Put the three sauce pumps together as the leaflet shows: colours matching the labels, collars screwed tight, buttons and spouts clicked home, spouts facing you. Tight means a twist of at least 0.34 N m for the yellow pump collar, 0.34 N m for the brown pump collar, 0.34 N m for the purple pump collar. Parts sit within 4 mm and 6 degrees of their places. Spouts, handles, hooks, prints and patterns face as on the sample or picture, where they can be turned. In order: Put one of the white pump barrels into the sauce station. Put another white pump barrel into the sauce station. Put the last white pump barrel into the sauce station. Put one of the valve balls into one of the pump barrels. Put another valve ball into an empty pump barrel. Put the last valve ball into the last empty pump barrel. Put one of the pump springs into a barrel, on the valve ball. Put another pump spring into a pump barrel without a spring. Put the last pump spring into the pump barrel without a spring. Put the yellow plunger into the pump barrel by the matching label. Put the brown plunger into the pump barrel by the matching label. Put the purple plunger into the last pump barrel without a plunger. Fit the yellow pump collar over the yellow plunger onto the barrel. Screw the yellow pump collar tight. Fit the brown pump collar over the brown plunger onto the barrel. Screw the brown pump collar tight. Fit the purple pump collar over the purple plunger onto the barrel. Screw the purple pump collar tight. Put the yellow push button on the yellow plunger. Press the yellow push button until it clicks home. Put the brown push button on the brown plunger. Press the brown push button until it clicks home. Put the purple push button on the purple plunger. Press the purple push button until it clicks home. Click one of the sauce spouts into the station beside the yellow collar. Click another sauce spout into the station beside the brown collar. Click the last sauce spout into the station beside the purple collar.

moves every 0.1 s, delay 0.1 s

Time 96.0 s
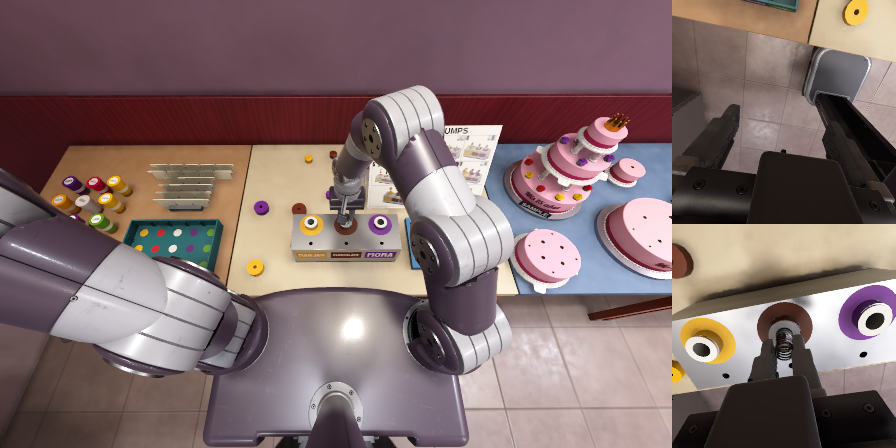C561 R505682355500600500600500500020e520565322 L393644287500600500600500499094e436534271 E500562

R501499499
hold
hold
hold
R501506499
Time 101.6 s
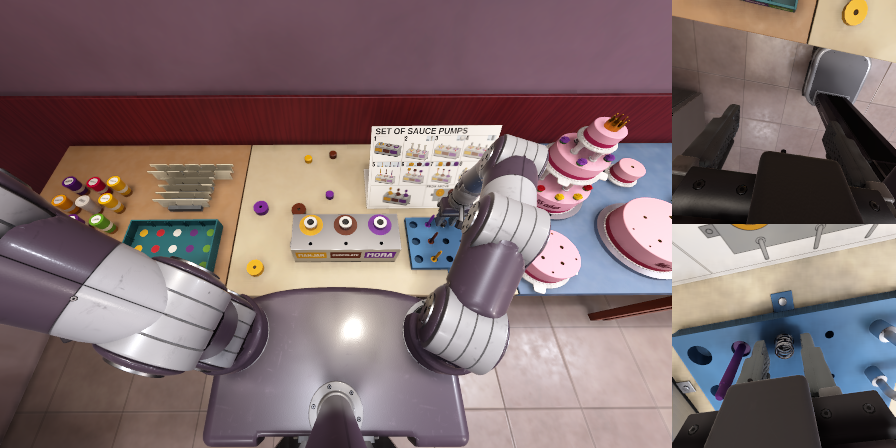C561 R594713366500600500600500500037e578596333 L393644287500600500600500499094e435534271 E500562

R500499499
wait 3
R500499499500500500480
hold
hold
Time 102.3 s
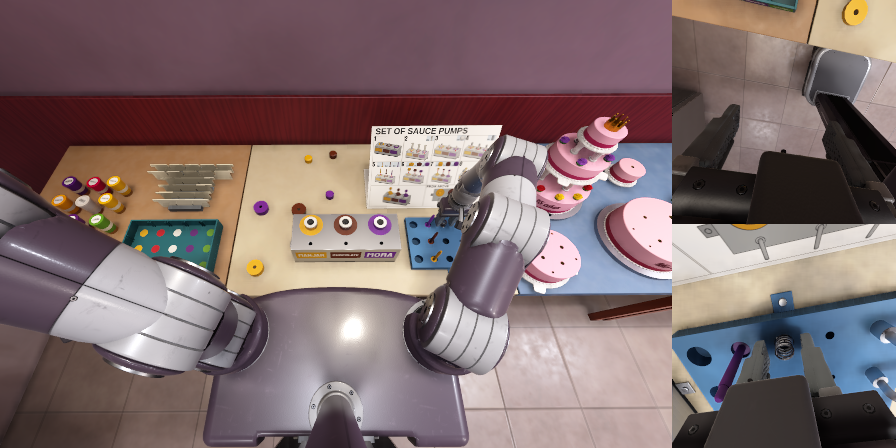C561 R594713366500600500600500500021e578596333 L393644287500600500600500499094e435534271 E500562

hold
R500493499
R500482499
R499471499
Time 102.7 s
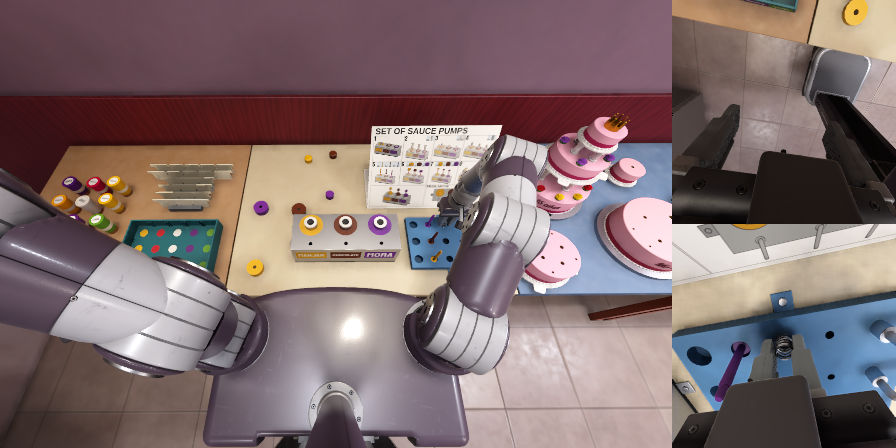C561 R594711366500600500600500500020e577593332 L393644287500600500600500499094e435534271 E500562

R498464498
R493458498
R487453497
R477454495
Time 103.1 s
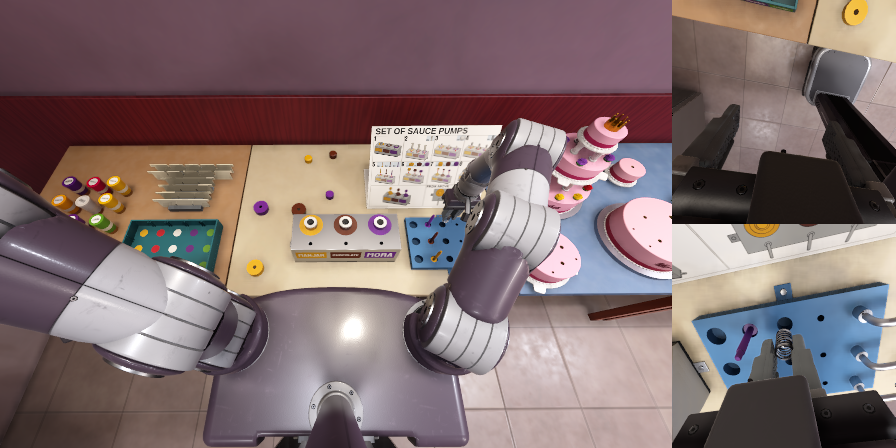C561 R592696365501600501600499500020e574578329 L393644287500600500600500499094e435534271 E500562

R467460493
R459469491
R453477490
R450485489
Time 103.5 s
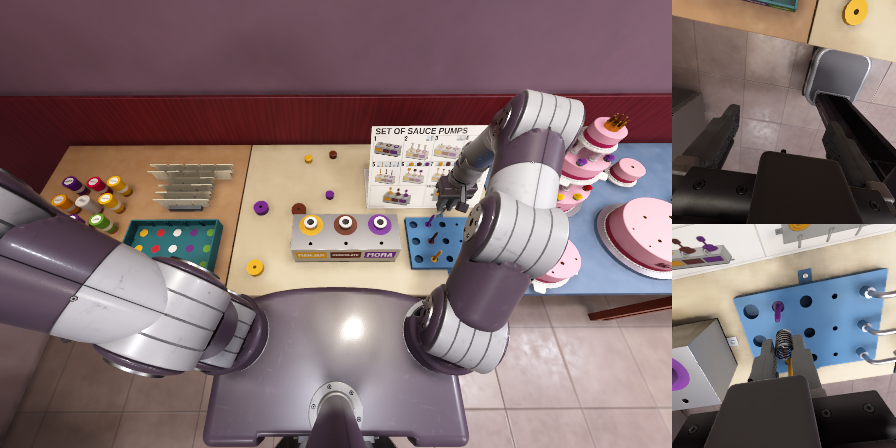C561 R578680363501600501600499500020e563565324 L393644287500600500600500499094e435534271 E500562

R448491489
R447495489
R447497490
R447499489
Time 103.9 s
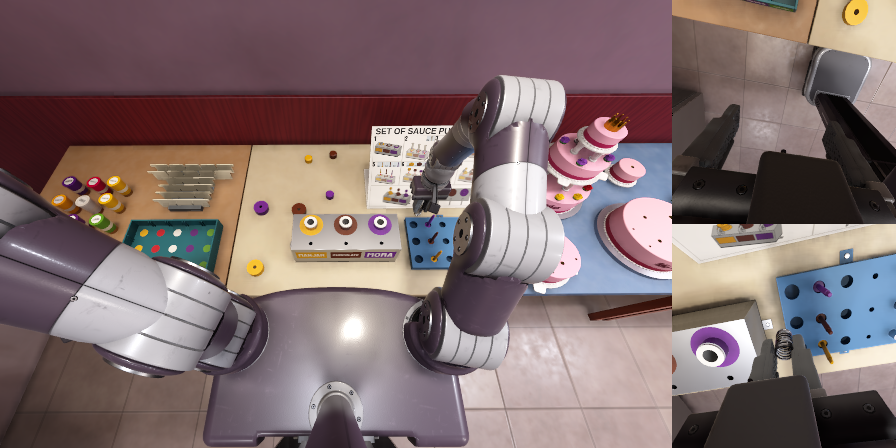C561 R556677359501600500600499500020e550560323 L393644287500600500600500499094e435534271 E500562

R448500489
R455502490
R467504493
R480505496
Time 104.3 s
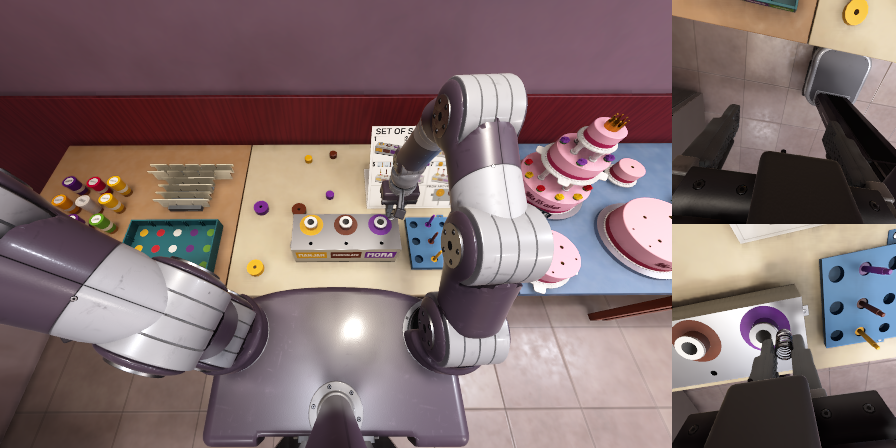C561 R537677355501600500600499500020e539559322 L393644287500600500600500499094e436534271 E500562

R492503498
hold
hold
hold
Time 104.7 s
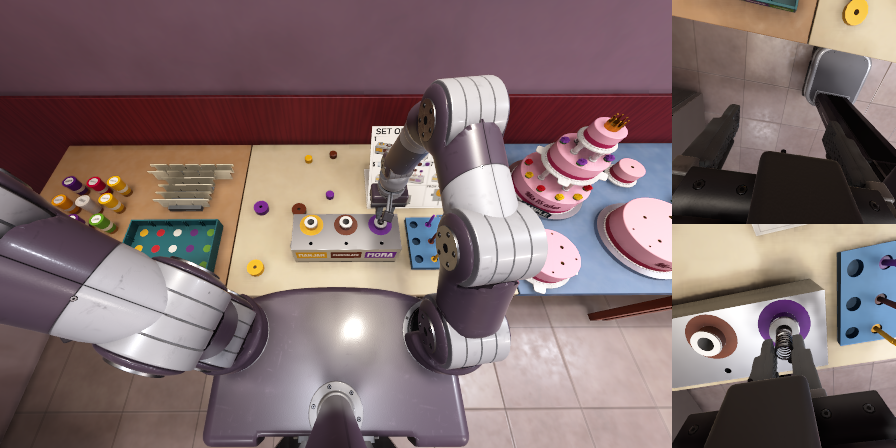C561 R533679355500600500600500500020e537560322 L393644287500600500600500499094e435534271 E500562

hold
R500503499
R499506498
R500507498
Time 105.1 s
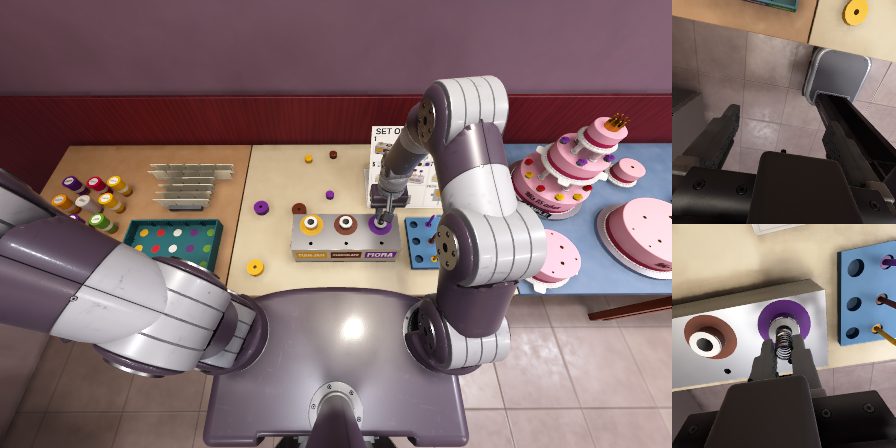C561 R533680354500600500600500500020e537561323 L393644287500600500600500499094e435534271 E500562

R500507499
hold
R501501500
hold
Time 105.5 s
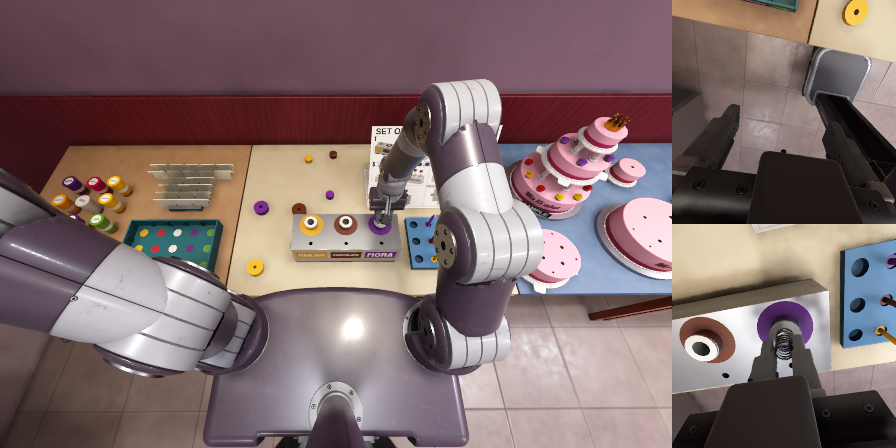C561 R533682354500600500600500500020e537562324 L393644287500600500600500499094e435534271 E500562

hold
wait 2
R500506499
R500513499
R501514499
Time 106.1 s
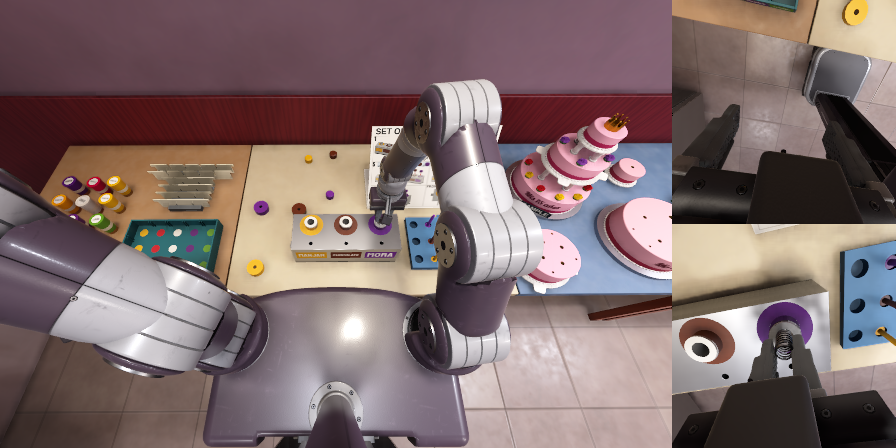C561 R533684354500600500600500500020e537564325 L393644287500600500600500499094e435534271 E500562

R501510499
R501505499
hold
hold
